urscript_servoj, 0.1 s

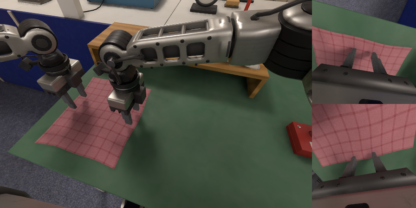R joints 95 -10 -102 82 -83 78 8, 354 133 32, 0 0 -100, 99 -13 0, 44. L joints 90 74 -97 115 87 -84 -56, 379 330 30, 0 0 -100, 99 -13 0, 44. Torso joints 323. Base. Head 11 51. Camera 115 14 391, 62 12 -77, 18 -98 0
servoj([1.6553, -0.1763, -1.7768, 1.4290, -1.4521, 1.3627, 0.1431]) # right
rq_move(152) # right
servoj([1.5657, 1.2892, -1.6963, 2.0077, 1.5109, -1.4578, -0.9776]) # left
rq_move(152) # left
set_torso([0.323])
set_base([0.000, 0.000, 0.0000])
set_head([0.1838, 0.8832])

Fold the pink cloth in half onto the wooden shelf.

servoj([1.6552, -0.1748, -1.7769, 1.4298, -1.4522, 1.3623, 0.1426]) # right
servoj([1.5653, 1.2883, -1.6960, 2.0069, 1.5109, -1.4582, -0.9778]) # left
set_base([0.000, 0.000, 0.0295])
